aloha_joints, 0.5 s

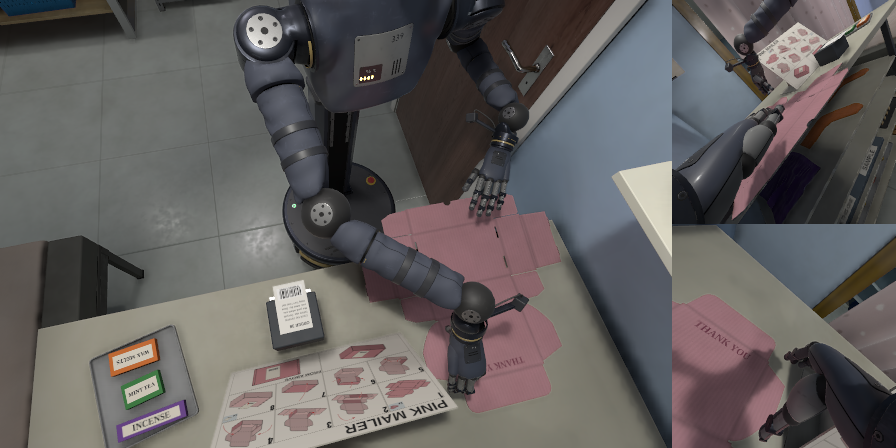R joints 68 2 -71 46 35 -67 56, 712 -26 910, -8 1 -100, 99 -15 -8, 96, tips 15 -12 123, 21 104 125, 4 106 125, -13 107 121, -28 104 102. L joints -34 28 14 126 73 -49 -50, 350 241 869, 27 -25 -93, -70 61 -37, 30, tips 55 -104 74, 27 -143 97, 4 -153 101, -18 -145 97, -39 -123 85. Torso joints 759. Base. Camera 634 -320 1739, -35 17 -92, 36 93 4
[-0.598, 0.494, 0.250, 2.198, 1.270, -0.851, -0.869, 0.31, 0.055, -0.104, 0.074, 0.027, -0.143, 0.097, 0.004, -0.153, 0.101, -0.018, -0.145, 0.097, -0.039, -0.123, 0.085, 1.178, 0.036, -1.235, 0.810, 0.610, -1.172, 0.977, 1.00, 0.015, -0.012, 0.123, 0.021, 0.104, 0.125, 0.004, 0.106, 0.125, -0.013, 0.107, 0.121, -0.028, 0.104, 0.102, 0.759, 0.000, 0.000, 0.000]

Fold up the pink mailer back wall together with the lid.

[-0.326, 0.332, 0.071, 2.053, 0.768, -0.876, -0.533, 0.31, 0.055, -0.104, 0.074, 0.027, -0.143, 0.097, 0.004, -0.154, 0.101, -0.018, -0.145, 0.098, -0.040, -0.123, 0.085, 1.203, 0.037, -1.209, 0.745, 0.660, -1.159, 0.900, 1.00, 0.015, -0.012, 0.123, 0.021, 0.107, 0.124, 0.004, 0.106, 0.125, -0.013, 0.107, 0.121, -0.028, 0.104, 0.102, 0.759, 0.000, 0.000, 0.000]
